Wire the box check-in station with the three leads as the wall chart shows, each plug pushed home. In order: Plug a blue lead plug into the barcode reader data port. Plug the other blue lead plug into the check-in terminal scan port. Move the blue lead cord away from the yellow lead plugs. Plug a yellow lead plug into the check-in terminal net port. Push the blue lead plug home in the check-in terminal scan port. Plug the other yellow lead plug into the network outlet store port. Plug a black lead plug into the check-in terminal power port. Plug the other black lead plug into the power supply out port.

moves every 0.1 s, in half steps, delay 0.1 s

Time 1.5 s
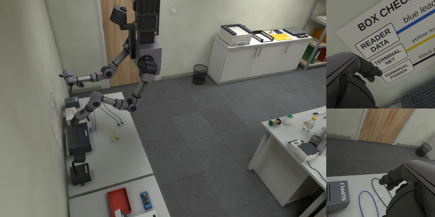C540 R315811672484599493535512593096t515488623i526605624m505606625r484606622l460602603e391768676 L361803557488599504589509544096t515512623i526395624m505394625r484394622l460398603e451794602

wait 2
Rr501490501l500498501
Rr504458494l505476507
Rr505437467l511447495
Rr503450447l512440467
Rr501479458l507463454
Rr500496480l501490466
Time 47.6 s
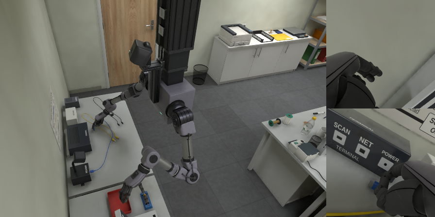C540 R372880624491597477409483462000t533578594i526609622m505540564r489538559l473536555e454781632 L472777403506590458589514543096t515512623i526395624m505394625r484394622l460398603e551789444

R510500503
R506502501
R503504500
R500506500
R500506500
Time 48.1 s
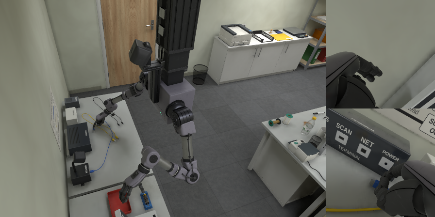C540 R374880624491597477409482462000t533578594i526610621m505540564r489538559l473536555e456781634 L472777403506590458589514543096t515512623i526395624m505394625r484394622l460398603e551789444

R500506500
R500506500
R500506500
R500506500
R500500500
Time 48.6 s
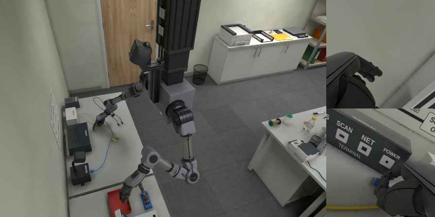C540 R374881624490597477409482462000t533578594i527611621m505540564r489538559l473536555e455781632 L472777403506590458589514543096t515512623i526395624m505394625r484394622l460398603e551789444

hold
hold
hold
hold
hold
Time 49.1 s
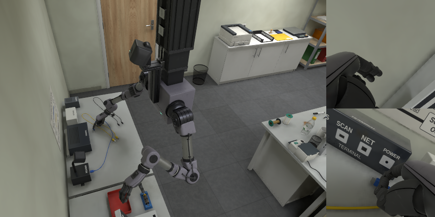C540 R374881624490597477409482462000t533578594i527611621m505540564r489538559l473536555e455781632 L472777403506590458589514543096t515512623i526395624m505394625r484394622l460398603e551789444

R503502500i500498500
R504502502
R507502503
R510500503
R512500503i500497501
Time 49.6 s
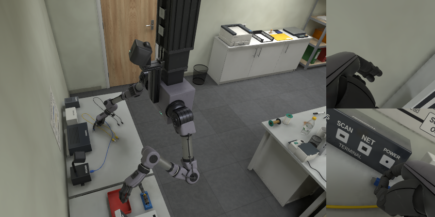C540 R375881624490597477409482462000t533578594i527611620m505540564r489538559l473536555e455781633 L472777403506590458589514543096t515512623i526395624m505394625r484394622l460398603e551789444

R512502506
R511504505
R510506503i500496502
R510506503
R510508503
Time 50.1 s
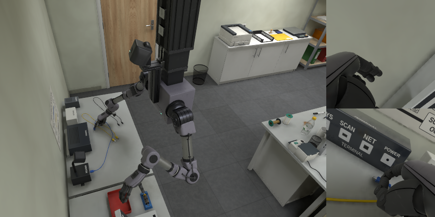C540 R377881626490597477409482463000t533578594i527611621m505540564r489538559l473536555e457781635 L472777403506590458589514543096t515512623i526395624m505394625r484394622l460398603e551789444

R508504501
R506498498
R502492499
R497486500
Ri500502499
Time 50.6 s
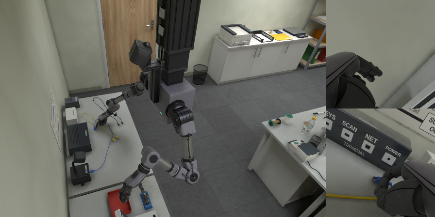C540 R379881626490597477409482463000t533578594i526607622m505540564r489538559l473536555e459780636 L472777403506590458589514543096t515512623i526395624m505394625r484394622l460398603e551789444

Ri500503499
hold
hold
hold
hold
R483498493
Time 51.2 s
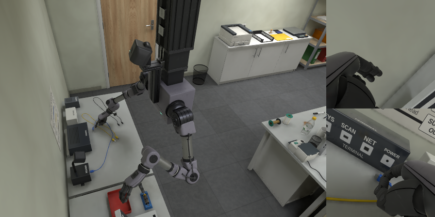C540 R379879626491597477409482462000t533578594i526610621m505540564r489538559l473536555e460780637 L472777403506590458589514543096t515512623i526395624m505394625r484394622l460398603e551789444

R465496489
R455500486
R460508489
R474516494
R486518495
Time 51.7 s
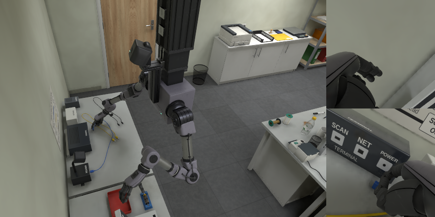C540 R370880623491597477409482462000t533578594i526610621m505540564r489538559l473536555e452781631 L472777403506590458589514543096t515512623i526395624m505394625r484394622l460398603e551789444

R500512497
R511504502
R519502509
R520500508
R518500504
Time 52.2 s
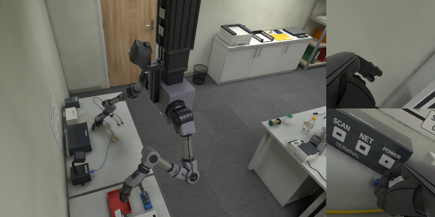C540 R372882624491597477409483462000t533578594i526610621m505540564r489538559l473536555e450782628 L472777403506590458589514543096t515512623i526395624m505394625r484394622l460398603e551789444

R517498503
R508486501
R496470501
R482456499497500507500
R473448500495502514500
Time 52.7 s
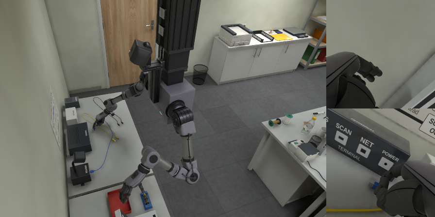C540 R373878624490597477409482462000t533578594i526610621m505540564r489538559l473536555e456781634 L472777403506590458589514543096t515512623i526395624m505394625r484394622l460398603e551789444

R476452500493502515500
R478460501495502514500
R487476499
hold
R500498500498500501500
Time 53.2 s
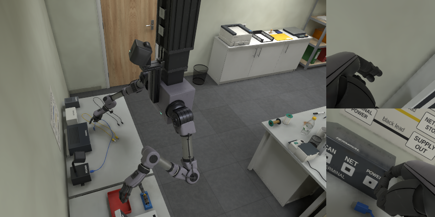C540 R368868624480595474411472464000t533578594i526610621m505540564r489538559l473536555e458776640 L472777403506590458589514542096t515512623i526395624m505394625r484394622l460398603e551789444

R500500500
hold
hold
Rt500493508m500499504
Rt497474523i500498502m500499522r500500501
Rt490438532i499493504m500526553r500501504l500501501
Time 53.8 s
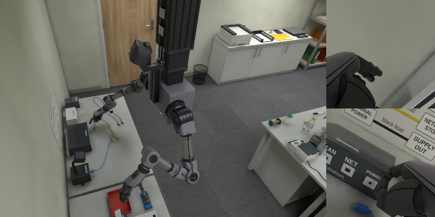C540 R368868624480594474411471465000t533575599i526610621m505539567r489537559l473536555e458776640 L472777403506590458589514543096t515512623i526395624m505394625r484394622l460398603e551789444

Rt488430522m500559554r500502506l500501503
Rt486443507i500497501r500502506l500501504
Rt491468498m500535509l500501504
Rt495483497m500518500
Rt498490497m500511499
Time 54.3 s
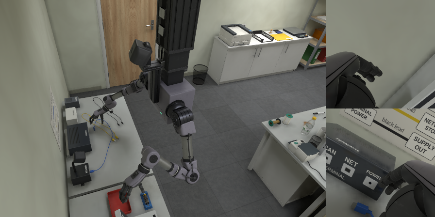C540 R368868624480594474411471465090t517495625i526603625m505597626r489540566l473537559e458776640 L472777403506590458589514543096t515512623i526395624m505394625r484394622l460398603e551789444

Rm500507499
hold
hold
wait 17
Rt500507502i500499500m500498500
Rt500511501i500496500m500494500
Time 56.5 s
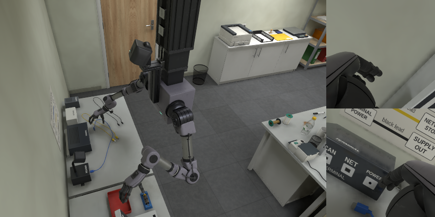C540 R368868624480594474411471465096t515488623i526603625m505606625r489540566l473537560e458776640 L472777403506590458589514543096t515512623i526395624m505394625r484394622l460398603e551789444

Rt500513501i499494500m500491500
Rt500512500i499494499m500490500
Rt499511500m500490500
Rt499511500i500494499m500489500
Rt500511500i499493499m500489500
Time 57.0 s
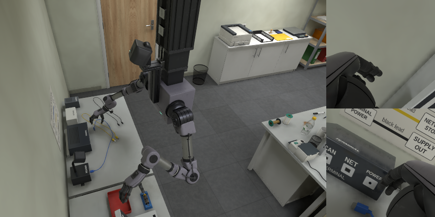C540 R368868624480594474411471465070t515507624i525592626m505592625r489540566l473537560e458776640 L472777403506590458589514543096t515512623i526395624m505394625r484394622l460398603e551789444

Rt500511500i499490500m500489500
Rt500510500i499490500m500489500
Rt500509500i499489500m500489500
Rt500509500i499489500m500489500
Rt500509500i499489500m500489500
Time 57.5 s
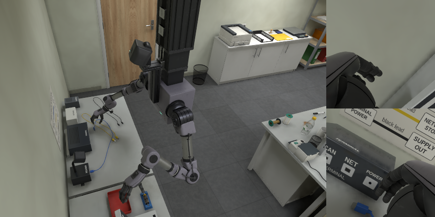C540 R368868624480594474411471465038t515522624i523577625m505574625r489540566l473537560e458776640 L472777403506590458589514543096t515512623i526395624m505394625r484394622l460398603e551789444

Rt500508500i499490500m500490500
Rt500503500i499495500m500495500
Rt500502500i499495500m500497500
Rt501505498i500496499m500497499r500500499l500500499
Rt501500500i500498500m500499500r500501500l500500499
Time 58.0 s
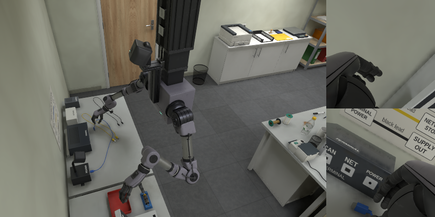C540 R368868624480594474411471465018t515530624i522565626m505563625r489540566l473537560e458776640 L472777403506590458589514543096t515512623i526395624m505394625r484394622l460398603e551789444

Rt500502500i500498500m500499500
Rt500508498i500496499m500496499r500500498l500500499
Rt499500500i500499500m500499500r500499500l500500501
Rm500501501r500500501l500500501
Rm500503501
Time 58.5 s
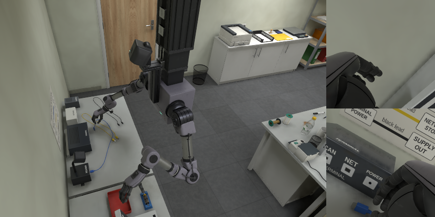C540 R368868624480594474411471465010t515535623i522561625m505560625r489540565l473537559e458776640 L472777403506590458589514543096t515512623i526395624m505394625r484394622l460398603e551789444

Rt500497501
R498502497
R485514483505492504500
R475528469509486509500
R473538466509486509500
R478540474507488507500
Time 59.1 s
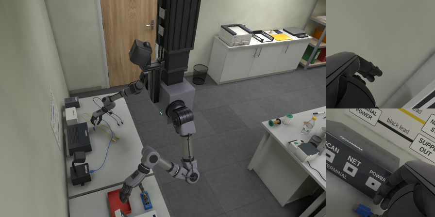C540 R365871621478595475414470459016t515531624i522562625m505563625r489540566l473538560e454779635 L472777403506590458589514543096t515512623i526395624m505394625r484394622l460398603e551789444

R488534487
R495526494
R500516497
hold
hold
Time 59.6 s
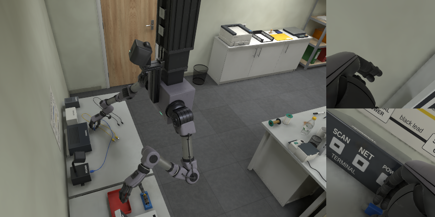C540 R362879617477595477417468454016t515531624i522562625m505563625r489540566l473538560e441780622 L472777403506590458589514543096t515512623i526395624m505394625r484394622l460398603e551789444

Rt500502500i500498500m500498500
Rt500505500i500495500m500495500
Rm500495500
Rt500505500i500495500m500495500
Rt500499500i500499500m500494500
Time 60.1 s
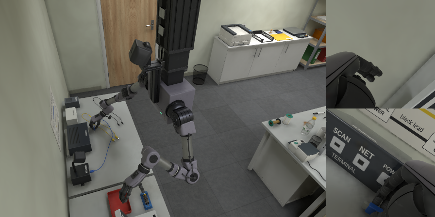C540 R362879617477595477417469454008t515535625i521558626m505558626r489540566l473538560e441780622 L472777403506590458589514543096t515512623i526395624m505394625r484394622l460398603e551789444

Rt500505499i500497499m500498499r500500499
Rt501511496i500495498m500496497r500500497l500500498
Rt502517494i499493497m500495496
Rt502515495r500500497l500500497
Ri499492497m500493497r500500497
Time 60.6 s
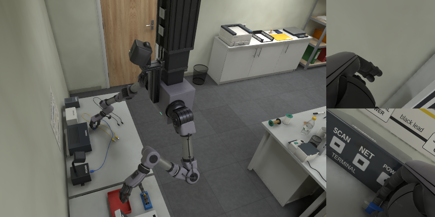C540 R362879617477595477417469454005t515537624i521557625m505557625r489540564l473538558e441780622 L472777403506590458589514543096t515512623i526395624m505394625r484394622l460398603e551789444

Rt501514495l500500498
Rr500500497l500500498
hold
Rr500501497l500500498
hold
R498498501m500494497r500501498l500501498
hold
Rr500501498l500501498
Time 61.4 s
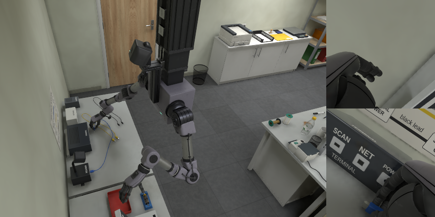C540 R362879617477595477417469454005t515537624i521557625m505557625r488541558l473538553e441780622 L472777403506590458589514543096t515512623i526395624m505394625r484394622l460398603e551789444

hold
hold
R502488503500502500500m500494498r500501500l500501499
R506472501499506498500
R512464499498508497500
R515464494495516496500
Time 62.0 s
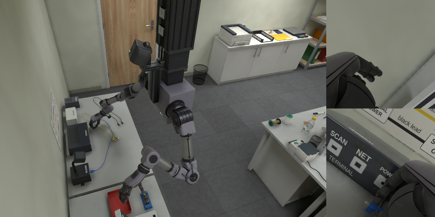C540 R362876618477595478416469456005t515537624i521557625m505557625r488543556l472539551e448781628 L472777403506590458589514542096t515512623i526395624m505394625r484394622l460398603e551789443

R520468490494524495500
R526472491493526493500
R523474491492526496500
R516476491492524496500
R516480491492524496500
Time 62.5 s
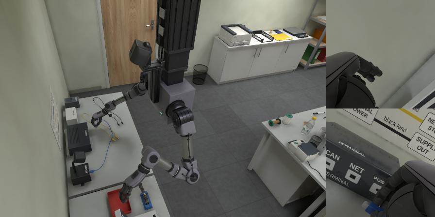C540 R368868616478595477408472473005t515537624i521557625m505557625r488543556l472540551e466781637 L472777403506590458589514543096t515512623i526395624m505394625r484394622l460398603e551789443

R517482493494524495500
R520484493494524495500
R520482493494524495500
R521482492494526495500
R526482491494528495500
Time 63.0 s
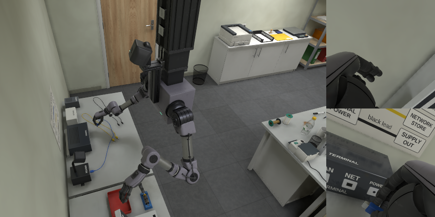C540 R372862614478594476403476494005t515537624i521557625m505557625r488543556l472540551e477785636 L472777403506590458589514542096t515512623i526395624m505394625r484394622l460398603e551789444

R530482490491530494500
R535482490490534493500
R542482487490536493500
R554484483489538491500
R559488482489536491500
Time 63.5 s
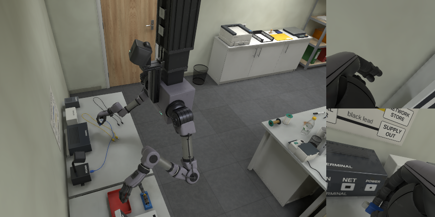C540 R381857610476594475404482523005t515537624i521557625m505557625r488543556l472540551e487783638 L472777403506590458589514543096t515512623i526395624m505394625r484394622l460398603e551789444

R560488481489536491500
R561490478489536491500
R561490478490536490500
R559490479490536490500
R559490479490536490500
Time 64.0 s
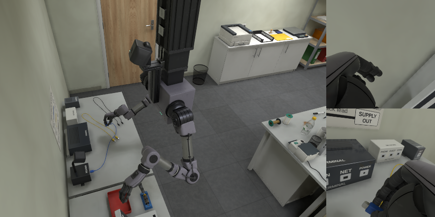C540 R397854605475593474417494555005t515537624i521557625m505557625r488543556l472540551e501784634 L472777403506590458589514543096t515512623i526395624m505394625r484394622l460398603e551789444

R561488478489536491500
R561488478489536491500
R553490481491532491500
R529496489495518494500
hold
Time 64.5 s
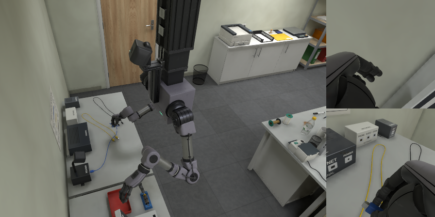C540 R412851600474593473439506579005t515537624i521557625m505557625r488543556l472540551e514786623 L472777403506590458589514543096t515512623i526395624m505394625r484394622l460398603e551789444

R498500501
hold
hold
B500497505
B502489518
